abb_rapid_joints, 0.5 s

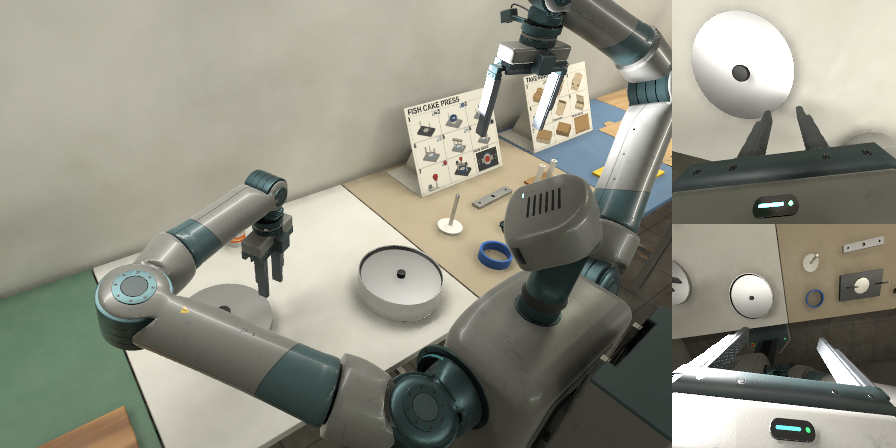R joints 163 46 -108 101 147 -115 81, 337 -277 474, 0 0 -100, -34 -94 0, 128. L joints 107 40 -96 111 104 -90 95, 550 183 107, 0 0 -100, 42 -91 0, 46. Torso joints 605. Camera -117 567 882, 60 -51 -61, -62 -79 5
T_ROB_R: MoveAbsJ [163.0,45.6,-107.6,100.8,147.4,-115.2,80.6], vmax, fine, tool0;
T_ROB_R: g_MoveTo 128.0;
T_ROB_L: MoveAbsJ [106.9,40.2,-95.8,111.2,104.1,-90.0,95.2], vmax, fine, tool0;
T_ROB_L: g_MoveTo 45.6;
Set_torso [604.9];

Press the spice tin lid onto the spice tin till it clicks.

T_ROB_L: MoveAbsJ [103.9,49.2,-96.4,104.6,99.7,-91.8,79.9], vmax, fine, tool0;
